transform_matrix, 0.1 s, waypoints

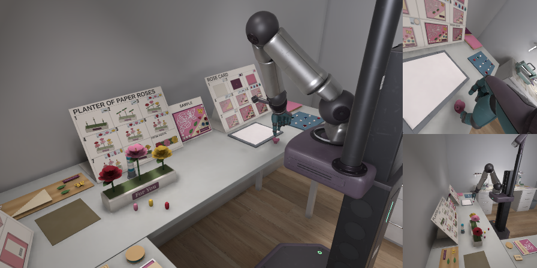R 375 -166 66, 0 -2 -100, 28 -96 2, 27, tips 15 18 124, 15 76 125, 7 43 74, -10 40 66, -21 39 59. Base. Camera -281 906 645, 67 -60 -44, -68 -74 -2
matrix: 0.959 0.282 0.004 0.375 0.282 -0.959 -0.017 -0.166 -0.001 0.018 -1.000 0.066; gripper: 0.027; thumb: 0.015 0.018 0.124; index: 0.015 0.076 0.125; middle: 0.007 0.043 0.074; ring: -0.010 0.040 0.066; little: -0.021 0.039 0.059
base: 0.000 0.000 0.000

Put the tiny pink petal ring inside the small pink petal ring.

matrix: 0.959 0.283 0.003 0.375 0.283 -0.959 -0.018 -0.166 -0.002 0.018 -1.000 0.044; middle: 0.007 0.043 0.073; ring: -0.010 0.040 0.065
base: 0.000 -0.001 0.000
